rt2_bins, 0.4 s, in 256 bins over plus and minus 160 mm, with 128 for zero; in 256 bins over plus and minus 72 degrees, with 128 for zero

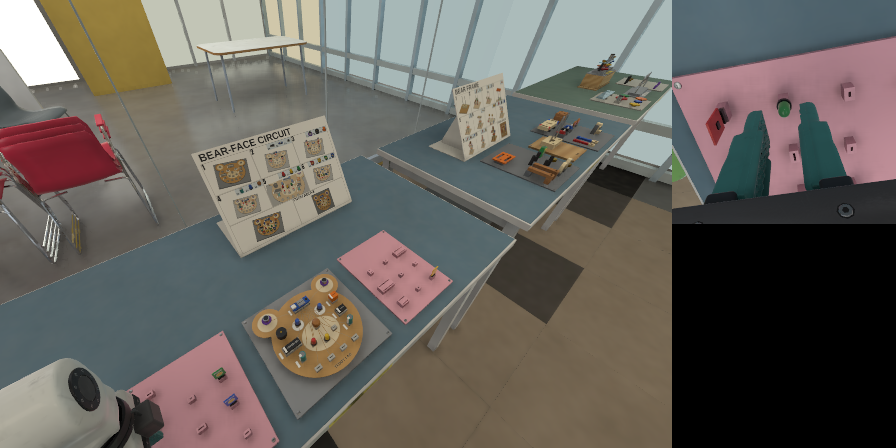R 732 316 60, 0 -1 -100, 100 0 0, 25. Base. Camera 507 143 584, 57 -47 -67, -63 -78 0

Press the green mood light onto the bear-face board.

0 128 128 121 128 128 128 186 128 128 128
